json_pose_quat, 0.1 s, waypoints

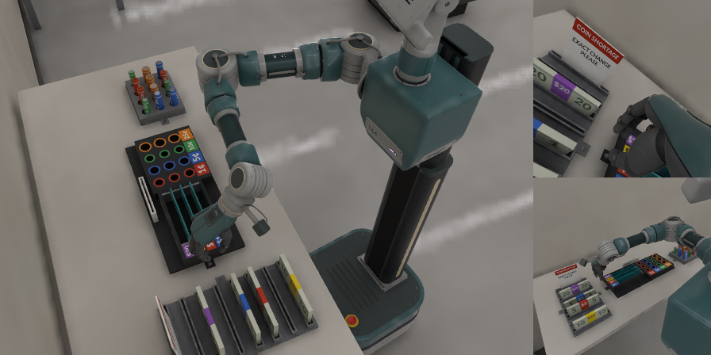R 564 7 113, -2 1 -100, 99 -13 -2, 21, tips 15 29 125, 23 65 126, 7 65 125, -10 40 65, -21 39 59. Base. Camera 784 588 1179, -32 -52 -79, -86 51 1
{"arm": {"position": [0.564, 0.007, 0.113], "rotation": [0.011, -0.753, -0.658, 0.001], "gripper": 0.021, "thumb": [0.015, 0.029, 0.125], "index": [0.023, 0.065, 0.126], "middle": [0.007, 0.065, 0.125], "ring": [-0.010, 0.040, 0.065], "little": [-0.021, 0.039, 0.059]}, "base": [0.000, 0.000, 0.000]}

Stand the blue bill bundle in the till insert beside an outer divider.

{"arm": {"position": [0.559, 0.065, 0.113], "rotation": [0.013, -0.753, -0.658, 0.002], "ring": [-0.010, 0.041, 0.065]}}
